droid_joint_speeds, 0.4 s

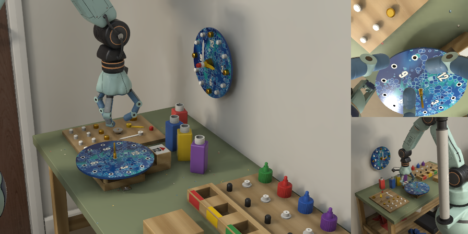R joints -5 19 121 -2 32 76, 395 33 118, 1 0 -100, 34 -94 0, 48, tips 0 -36 138, 26 15 133, -27 15 133. Torso joints 278. Base. Camera -145 -1325 779, 43 81 -41, 88 -47 1

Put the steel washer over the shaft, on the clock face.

[-0.23, 0.13, -0.20, -0.07, 0.09, -0.08, 0.70, 0.000, 0.000, 0.003, -0.001, -0.002, -0.001, 0.003, -0.002, 0.000, 0.000, 0.000, 0.000, 0.000]
